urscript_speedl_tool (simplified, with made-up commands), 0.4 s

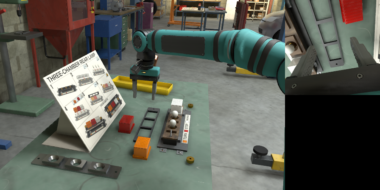R 18 408 959, 0 100 0, -98 0 22, 66. Camera 546, 1 39 92, 100 -3 0

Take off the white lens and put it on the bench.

speedl(in_tool([-0.129, -0.173, -0.017, 0.00, 0.00, 0.00]), a=5)
rq_move(102)
